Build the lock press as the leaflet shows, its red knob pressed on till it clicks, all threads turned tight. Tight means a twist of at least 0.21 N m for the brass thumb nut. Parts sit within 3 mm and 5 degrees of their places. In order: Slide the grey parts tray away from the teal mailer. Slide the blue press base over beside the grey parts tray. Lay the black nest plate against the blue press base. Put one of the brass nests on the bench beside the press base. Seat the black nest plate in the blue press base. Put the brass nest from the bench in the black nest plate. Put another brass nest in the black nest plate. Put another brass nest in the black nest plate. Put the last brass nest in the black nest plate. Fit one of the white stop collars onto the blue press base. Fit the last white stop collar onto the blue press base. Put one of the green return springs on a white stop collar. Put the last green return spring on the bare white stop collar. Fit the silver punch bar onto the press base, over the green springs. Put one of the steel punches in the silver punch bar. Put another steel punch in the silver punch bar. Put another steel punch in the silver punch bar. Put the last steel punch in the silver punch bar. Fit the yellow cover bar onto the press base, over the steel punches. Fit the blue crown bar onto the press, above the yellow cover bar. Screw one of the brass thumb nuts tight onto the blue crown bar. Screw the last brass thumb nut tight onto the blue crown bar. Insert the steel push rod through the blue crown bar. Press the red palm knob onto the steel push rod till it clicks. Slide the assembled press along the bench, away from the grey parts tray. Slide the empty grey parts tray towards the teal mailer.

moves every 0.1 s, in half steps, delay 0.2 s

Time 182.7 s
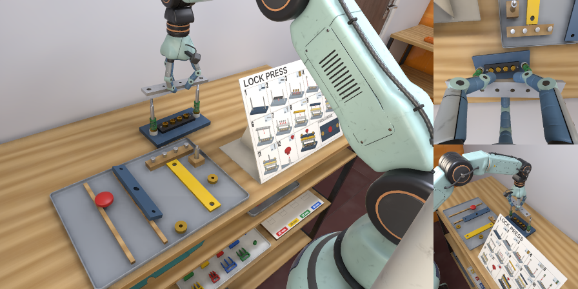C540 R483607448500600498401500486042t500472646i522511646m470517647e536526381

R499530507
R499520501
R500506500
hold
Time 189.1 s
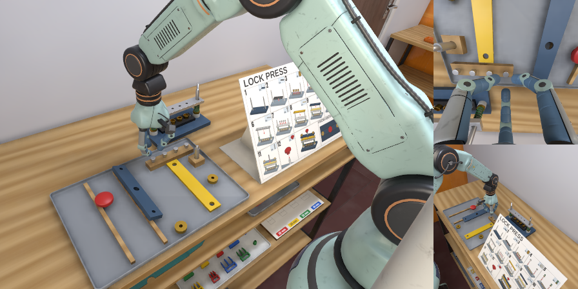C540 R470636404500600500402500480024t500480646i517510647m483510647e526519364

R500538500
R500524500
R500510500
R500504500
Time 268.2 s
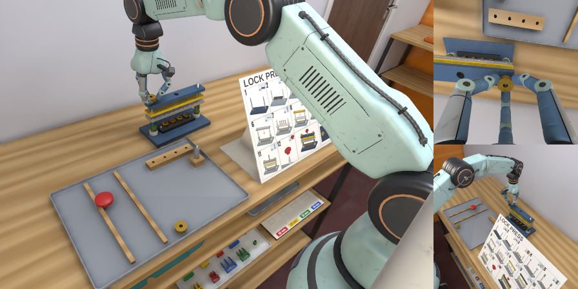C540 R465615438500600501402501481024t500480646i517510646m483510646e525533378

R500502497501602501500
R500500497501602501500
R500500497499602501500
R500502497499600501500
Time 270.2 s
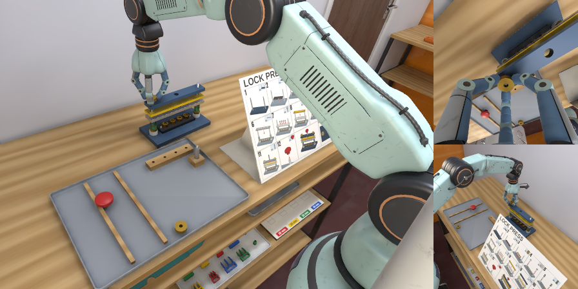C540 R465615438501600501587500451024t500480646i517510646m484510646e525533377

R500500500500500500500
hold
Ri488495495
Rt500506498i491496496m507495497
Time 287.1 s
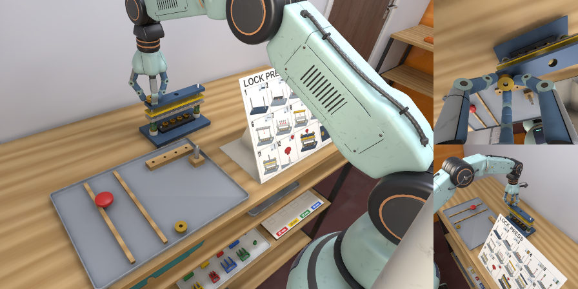C540 R465616437500600500600500501028t500476646i518514646m485512645e526532378

R499500499500390500500
R499500499500390500500i498496499
R499500499500390500500
R499502499500390500500i498494499
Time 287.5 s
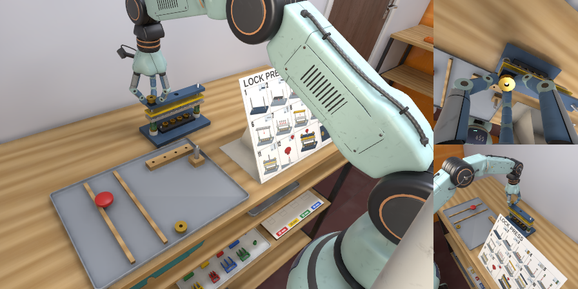C540 R465616438500600500567500575028t500477646i517515646m485512645e526532378

R499502499500390500500i498493499
R500500497500392500500
R500500497500388500500i499492499
R500500497500390500500
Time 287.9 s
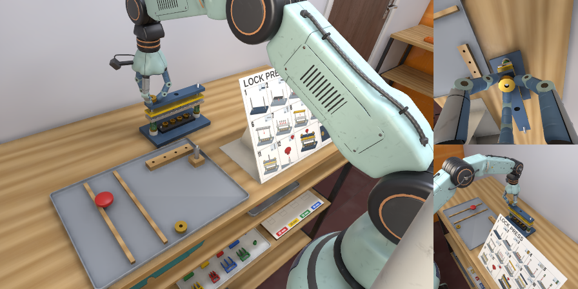C540 R465616438500600501491499600028t500477646i517515646m484513645e526532378

R500502497499392499500i498492498m502498499
R501502496499390499500
R500500497500390500500m504498499
R499500499500390500500i497498499
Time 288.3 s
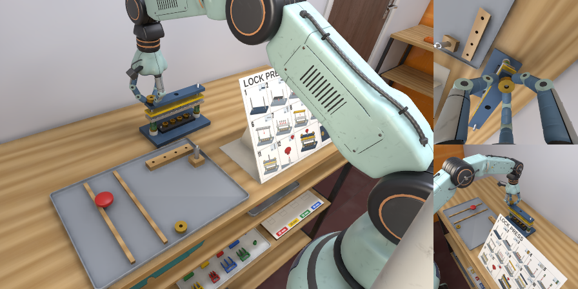C540 R465616438500600500420500560028t500477646i518509646m481512646e526533378

R500500497500390500500m507498498
R500502497500390500500
R500502497500390500500i497500499m509499497
R500500497500392500500i498501499
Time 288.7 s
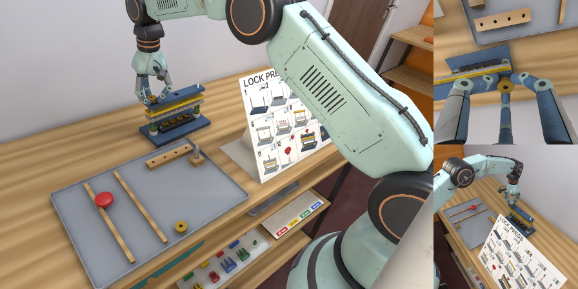C540 R465616438500600500402500481027t500477646i517508646m481511646e526533378

R500500497500388500500i498502499m510500497
R501500499501390499500i498503500m510500497
R501500499501392499500i498503500
R501500499500390500500i498503500m509499497
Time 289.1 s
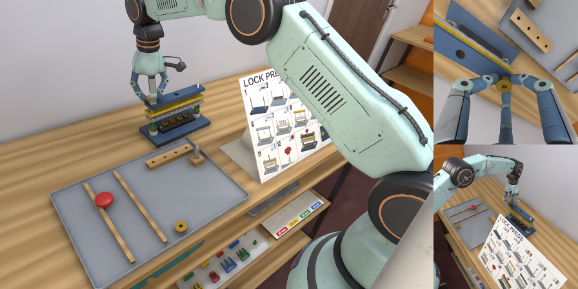C540 R465616438500600500447500415026t500477646i516509645m483512646e525533378

R501500499500388500500i499503500
R501500501500390500500m507499497
R501500501500400500500i501500500
R500500500500434500500t500502499m505498497
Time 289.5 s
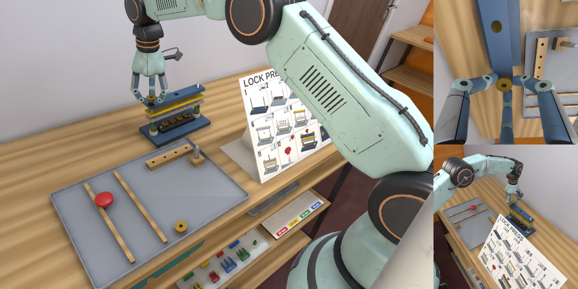C540 R465616437500600500526500403026t500476646i515513646m487513645e525533378

Ri501499500m504497497
Ri501499500m503497498
R501500501500500500500t500503499m502497498
Rm501497498
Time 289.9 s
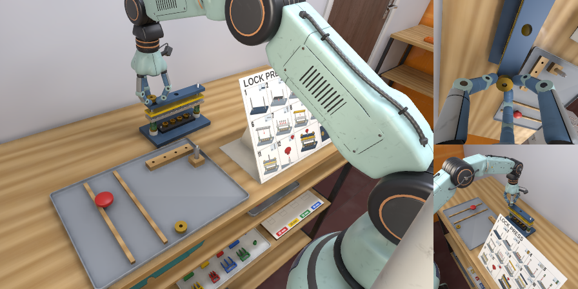C540 R465616437500600500553500415026t500476646i517512646m488513644e525533378

Rt500500501i498496501m495497501
Rt500499501m494498503
Rt500501500i501499500m495499502
Rt500505498i498497498m501498500
R499500499500508500500i496496497m504497498
R500500500500546500500t500503499i497497498m503498499
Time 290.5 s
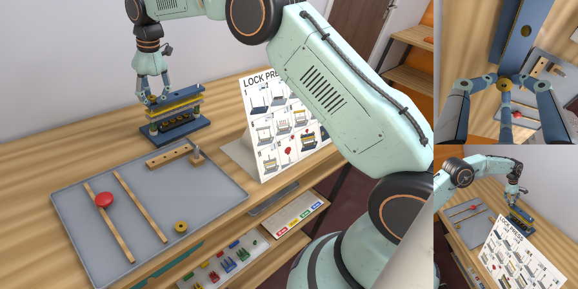C540 R465616437500600500553500415028t500476647i516511647m482511646e525533378

R500500500500586500500t500504499i495496498m503498499
R500500500500606500500t500505498i494497497m504497498
R500500500500608500500t500506498i493497497m505496497
R501500499500612500500t500507498i492497497m506495497
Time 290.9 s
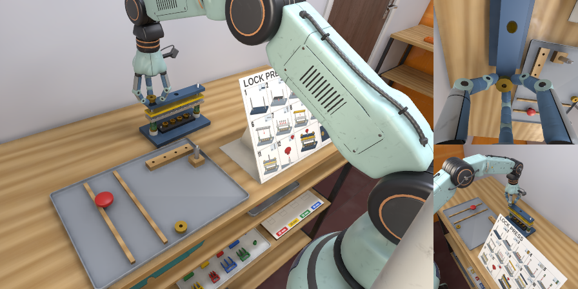C540 R465616437500600500512500401025t500477646i516509646m484510646e525533378

R501500499500612500500t500507497i492496496m507494496
R501498499500608500500t500508497i492495496m509493496
R503498500500608500500
R503500500500610500500m510493495
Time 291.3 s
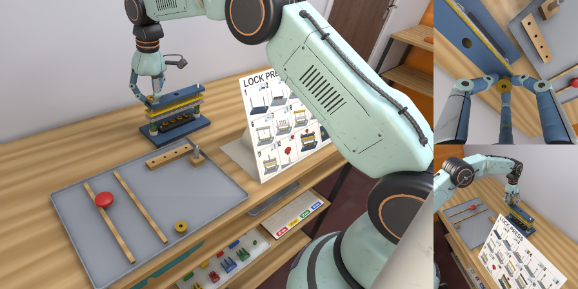C540 R465616437500600500434500424023t500478646i514510645m484510645e525532378

R504500498499610499500
R504498498497612500500
R504498498499608501500
R506500497500610500500
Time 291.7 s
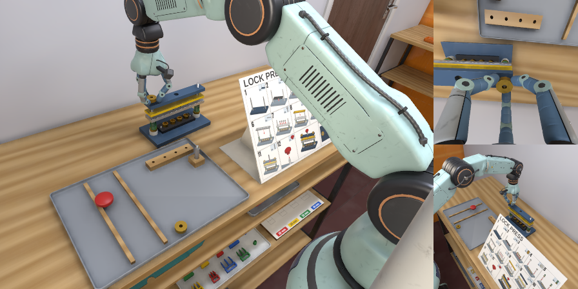C540 R465616438500600500400500497023t500479646i514511645m483511646e525533378

R504500496499610499500
R504498496499612499500t500505498i491494496m508490495
R504498496500610500500
R504500496500610500500
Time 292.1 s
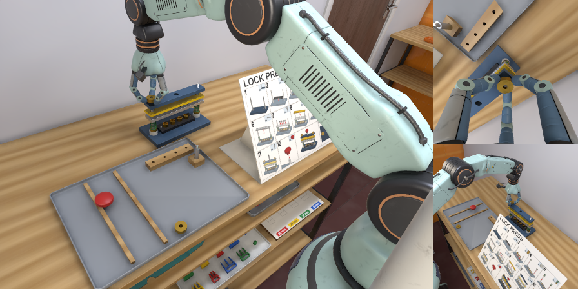C540 R465616438500600500430500571024t500480646i515511646m484513646e525533378

R504500496499610501500t500504498i490493495
R503498494497610500500m509489494
R503498494499608499500i490494495
R503500494500608500500i491494495m509489494
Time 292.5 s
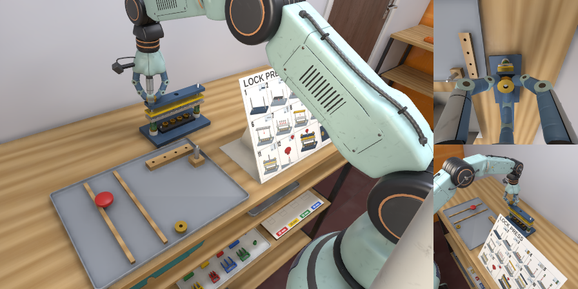C540 R465616438499600501506499600024t500480646i515512646m485512646e526533378

R501498493500610500500i490494495
R501498493499610499500i489494495
R500498494500608500500m507490495
R500498494500610500500i488495494
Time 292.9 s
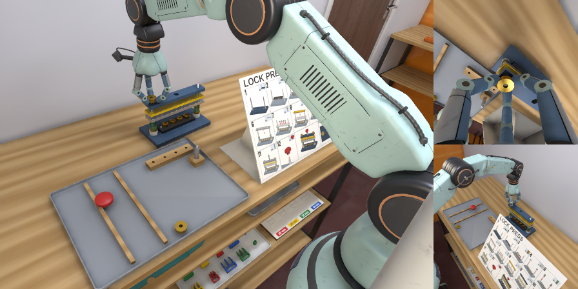C540 R465616438500600501577500563023t500479646i516511646m486512645e526533378

R500498494499610501500
R498498496499610501500
R498498496500602500500
R498498496500566500500i489497496
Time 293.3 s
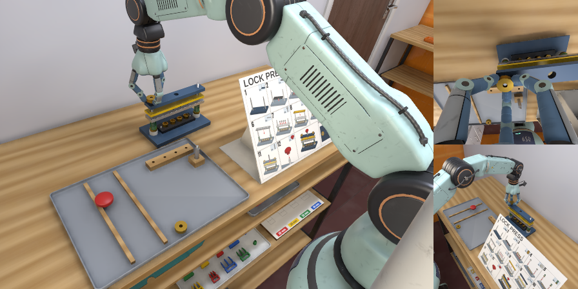C540 R465616438500600500599500486023t500478646i515511646m485510645e526532378

R498498496
hold
hold
Rt500504499i496498498m504496498
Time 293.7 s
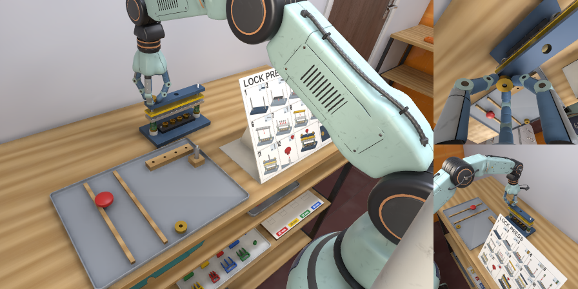C540 R465616438500600501586501449023t500478646i514511646m485510645e526532378

Rt500501500i501500500m501500500
Rt500498500i502501500m498501500
hold
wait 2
R500500500500476500500
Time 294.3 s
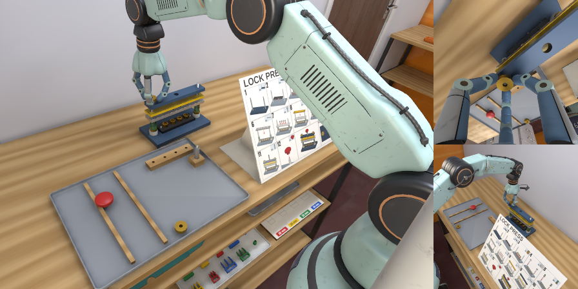C540 R465616437500600501586500450028t500476646i517513646m483511645e526532377

R500500500500436500500
R500500500500408500500
R500500500500396500500i499498499
R499500501500396500500t500502500
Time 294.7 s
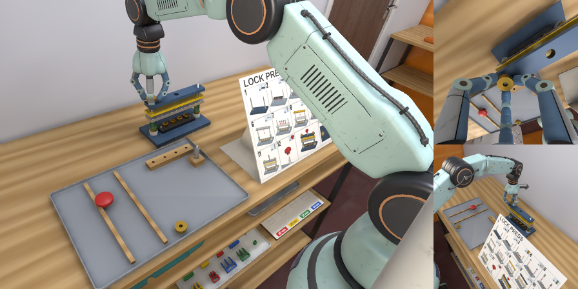C540 R465616437500600500598500479029t500475646i516514646m483511645e526532378

R497500500500398500500i499496499
R499500499500396500500
R499500499500396500500
R499500499500396500500i499495499
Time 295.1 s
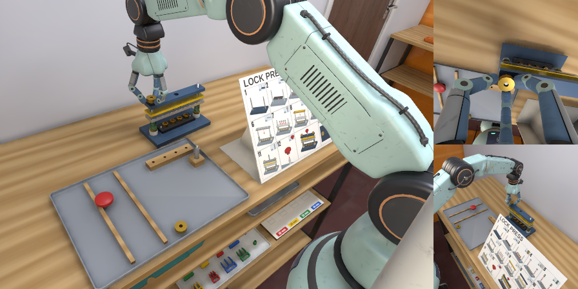C540 R465616438500600500584500554028t500477646i517515646m483511645e526532378

R499500499500396500500i498494499
R500500497500394500500
R500500497500394500500i498493499
R500500497500398500500i498492498
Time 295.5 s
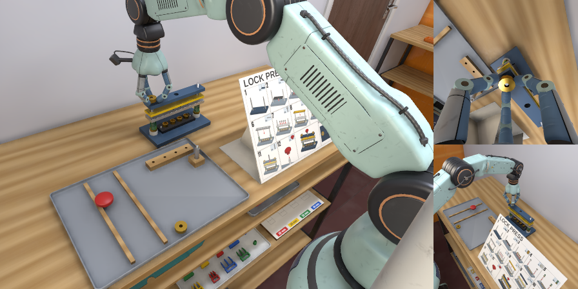C540 R465616438500600500521500598028t500477646i517515646m483511645e526532378

R500502497500394500500
R500502497500396500500
R501500496499398499500i498493498m502499500
R501500496499398499500m502498499
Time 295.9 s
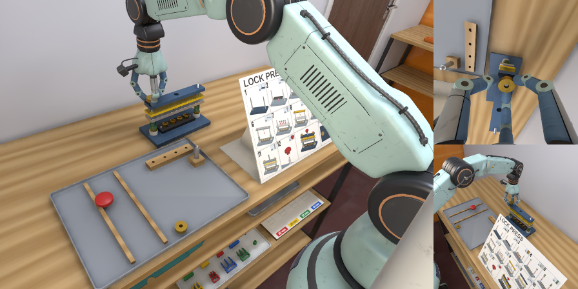C540 R465616438499600500454499589028t500477646i517513646m482512646e526532378

R501500499500398500500
R500502500500396500500m505499499
R499500499500396500500i497498499m506500498
R499500499500396500500i497499499m507500498
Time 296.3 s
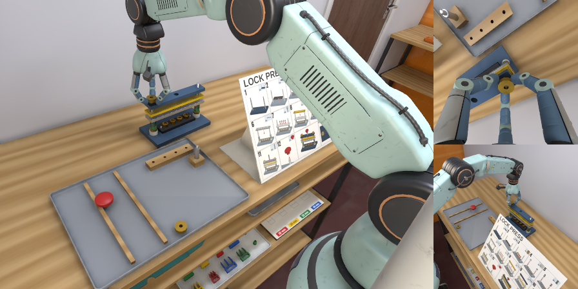C540 R465616438500600500402500522028t500477646i517509646m479510646e526533378

R501500499500394500500i497500499
R501500499500394500500i498501500m508500498
R500500497500396500500i498502500
R500500497500398500500i498503500m509500498
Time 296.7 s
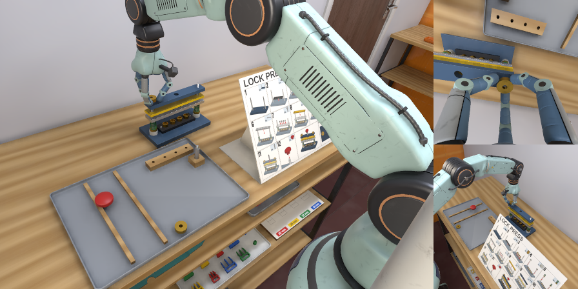C540 R465616438500600500416500446027t500477646i516508645m480510646e526533378

R501500499501394501500m508501497
R501500499501420501500i498502499m508501497
R501500499500462500500i498502500
Rt500502499
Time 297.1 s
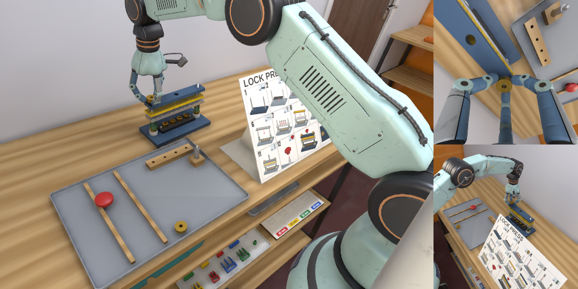C540 R465616438500600500477500403027t500476647i516511646m483511646e526532378

R500500500500498500500i499501500m505498498
Ri501500500m504497498
hold
Rt500501500i499495501m496498501
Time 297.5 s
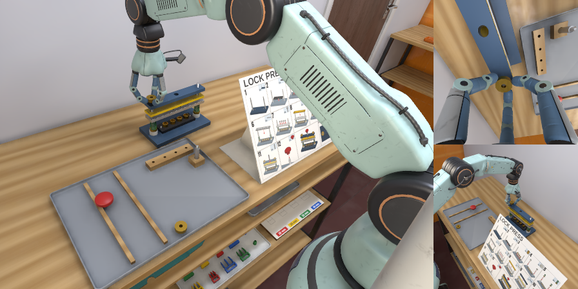C540 R465616437500600500486500401026t500476646i514513646m486514645e526533378

Rt500499500i499495501m495498502
Ri498496501m495498502
Rt500506498i495497497m505495498
Rt500511496i489494493m511492494
Rt500509497i492496495m508494496
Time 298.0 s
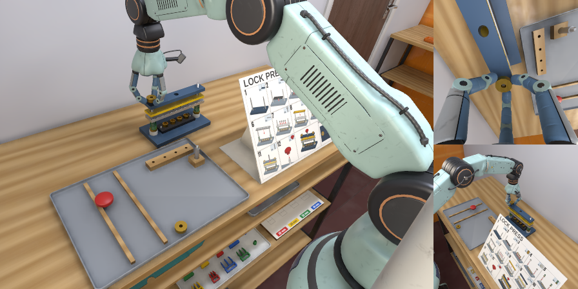C540 R465616437500600500486500401026t500476646i515509647m483511646e526532378

R500500500500526500500t500509496i490495494m509493495
R500500500500570500500t500511496i488493493m511492494
R500500500500600500500i486493492m512491493
R500500500500610500500t500512496i485493492m513490493
R500500500500608500500t500513494i483492490m516489491
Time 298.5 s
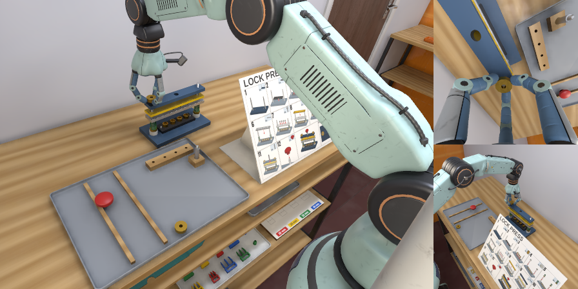C540 R465616437500600500453500412024t500478646i514509646m483511646e526532378

R503498500499610499500t500514494i481491489m518488490
R503498500499612499500t500515493i481490488m519487489
R503500500500612500500
R504498498500612500500i481490488m519486488
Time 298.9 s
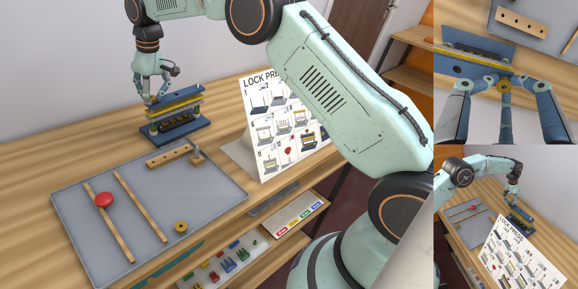C540 R465616437500600500404500474023t500479645i514510646m483512646e525533378

R504498498499610501500
R504498498500612500500
R504498498499612499500
R506498497497610500500t500512494i479489487m519484488
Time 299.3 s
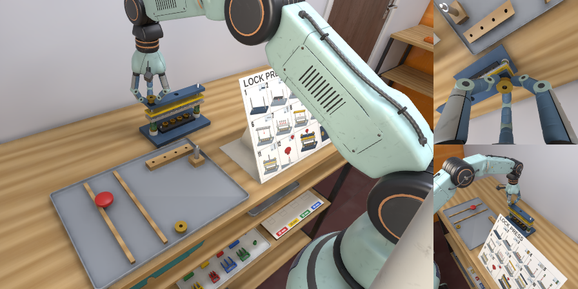C540 R464616438500600500416499554023t500480645i514511646m483512646e525533378

R506498497500610500500
R506498497500610500500
R505498494500610500500
R505498494499612499500
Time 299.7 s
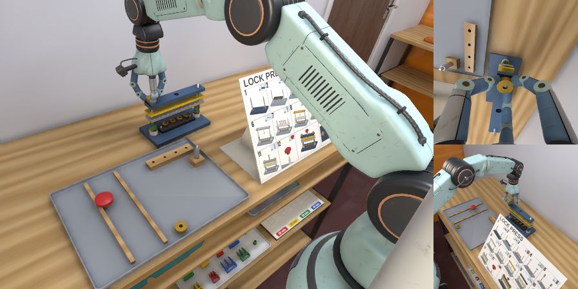C540 R464616438500600501483499599023t500481645i514511646m483513646e525533378

R505498494497612500500t500511495i479490487
R504498496499612501500
R503498494500608500500
R503498494500610500500t500512494i477491486m517484488
